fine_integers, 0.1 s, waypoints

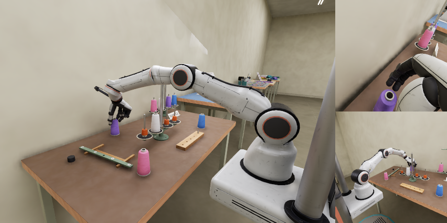R 930 63 98, 32 12 -94, 35 -94 0, 62, tips 21 25 176, 33 108 178, 9 108 178, -14 57 94, -30 55 84. Base. Camera -11 640 458, 62 -73 -27, -76 -65 3
92982,6256,9755,-29908,-5372,-5278,6217,2120,2463,17644,3330,10849,17787,938,10770,17803,-1395,5708,9382,-3002,5516,8441,0,0,0

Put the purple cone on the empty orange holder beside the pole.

92995,6250,9755,-29906,-5371,-5283,5283,2120,2963,17644,3329,10429,17787,938,10233,17803,-1401,5709,9386,-3041,5503,8434,2,-5,0
